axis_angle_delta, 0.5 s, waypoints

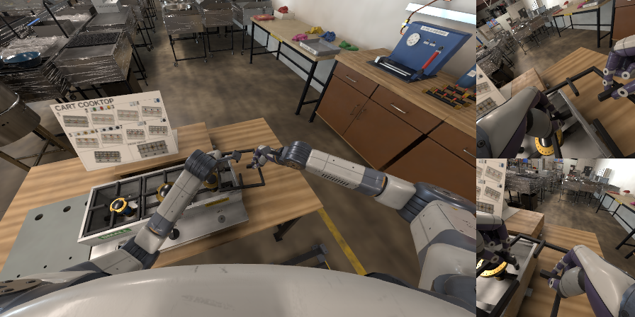R 524 -67 972, -8 44 -89, 98 17 0, 0, tips 15 37 124, 16 56 126, 7 45 63, -10 43 56, -22 42 51. L 502 66 971, 4 -22 -97, -98 -18 0, 0, tips 15 -38 124, 16 -56 126, 6 -45 63, -10 -43 56, -22 -42 51. Base. Head 0 52. Camera 126 2 1523, 62 0 -79, 0 -100 0

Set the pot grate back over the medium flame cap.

right position: -0.1 -0.1 0.2; rotation: 0.57 -0.82 0.03 0.2; thumb: 0.3 2.7 -1.2; index: 0.6 -2.7 -1.3; middle: 0.0 0.0 0.0; ring: 0.0 0.0 0.0; little: 0.1 0.0 0.0
left position: -0.1 -0.1 0.2; rotation: 0.90 -0.40 -0.18 0.1; thumb: 0.4 -2.8 -1.3; index: 0.6 2.8 -1.4; middle: 0.0 0.0 0.0; ring: 0.0 0.0 0.0; little: 0.0 0.0 0.0
base: -1.7 5.2 8.2
